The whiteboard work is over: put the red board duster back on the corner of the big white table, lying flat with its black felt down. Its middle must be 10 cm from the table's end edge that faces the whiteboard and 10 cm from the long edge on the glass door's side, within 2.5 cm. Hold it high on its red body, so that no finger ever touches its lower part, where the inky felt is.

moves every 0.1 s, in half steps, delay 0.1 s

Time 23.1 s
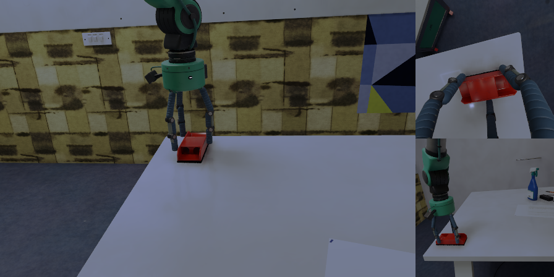C522 R483585458500600500464500593111e423410407

hold
R500500500
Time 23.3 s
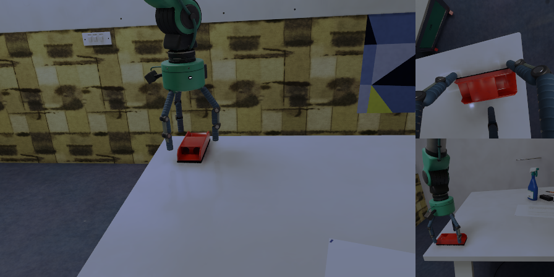C522 R483585458500600500464500593121e423411407

hold
hold
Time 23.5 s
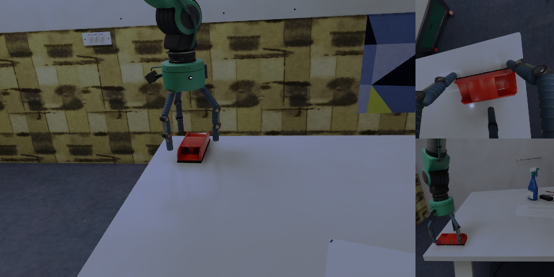C522 R483585458500600500464500593128e423410407

R500494500
R500470500
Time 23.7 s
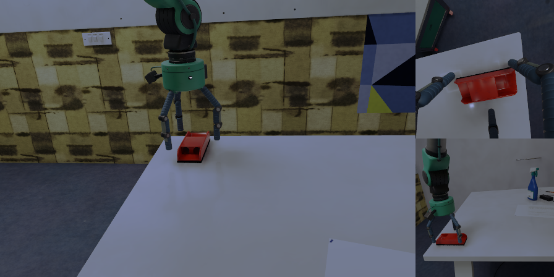C522 R483585458500600500464500593128e423410407

R500440500
R500408500
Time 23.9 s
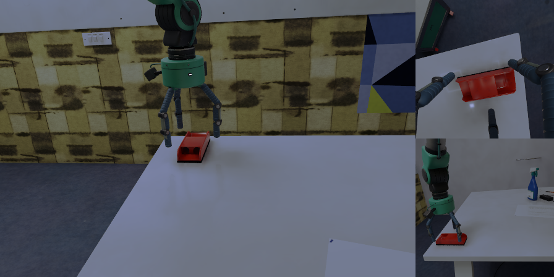C522 R483580458500600500464500593128e421407405

R500392500
R502396502
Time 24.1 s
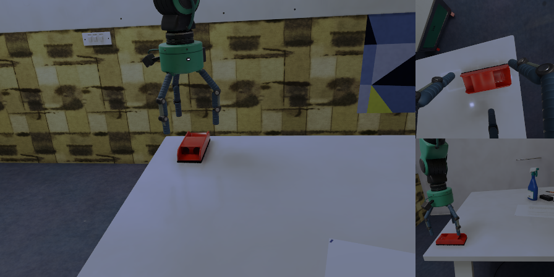C522 R483569458501600501464500593128e418400402

R500416500
R500454500
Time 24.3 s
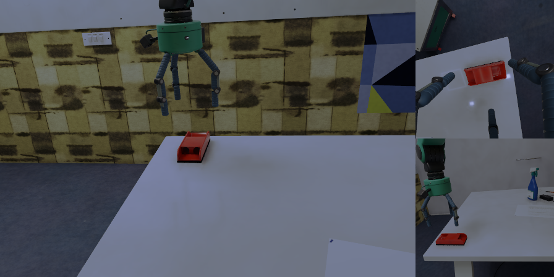C522 R483560458501600501464500593128e415394400

R500482500
hold
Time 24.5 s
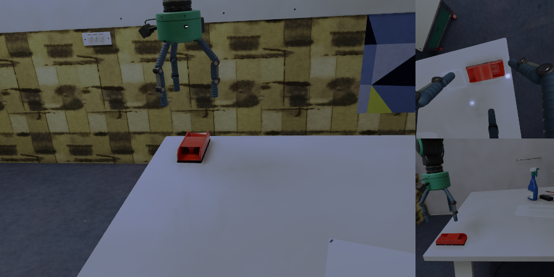C522 R483558458500600500464500593128e414393399

hold
hold
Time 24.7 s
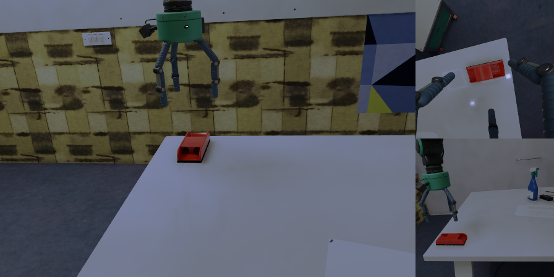C522 R483558458500600500464500593128e414393399

hold
hold
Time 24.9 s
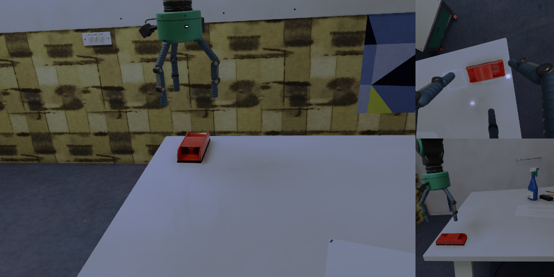C522 R483558458500600500464500593128e414393399

hold
hold
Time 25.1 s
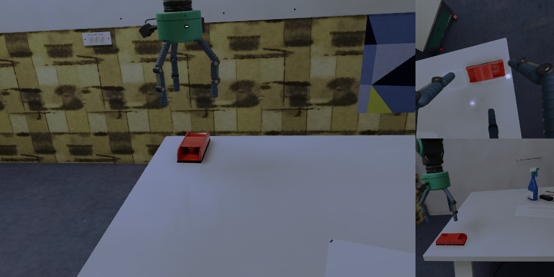C522 R483558458500600500464500593128e414393399

hold
hold
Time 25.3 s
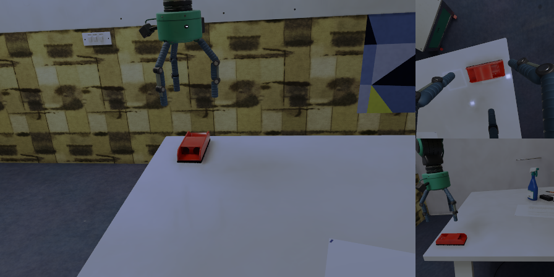C522 R483558458500600500464500593128e414393399

hold
hold
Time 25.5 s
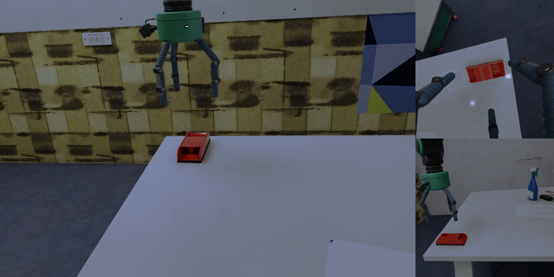C522 R483558458500600500464500593128e414393399

done
